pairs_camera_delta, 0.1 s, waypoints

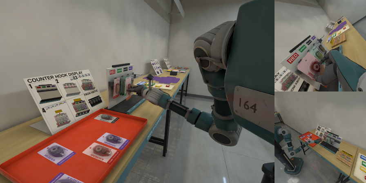R -40 -16 862, -90 1 43, 41 -30 86, 23, tips 15 20 124, 15 73 125, 7 45 62, -10 42 56, -22 42 51. Base. Camera 400, 2 -96 -28

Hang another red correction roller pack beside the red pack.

position x=-7 y=-10 z=+36 rotation rx=-1.1 ry=-0.8 rz=+4.6 grip=-15 thumb thumb_x=+1 thumb_y=+20 thumb_z=-4 index index_x=+3 index_y=-19 index_z=-5 middle middle_x=+0 middle_y=-1 middle_z=+1 ring ring_x=+0 ring_y=+0 ring_z=+0 little little_x=+1 little_y=+0 little_z=+0 | base forward=+0 left=+0 turn_left=+0.0
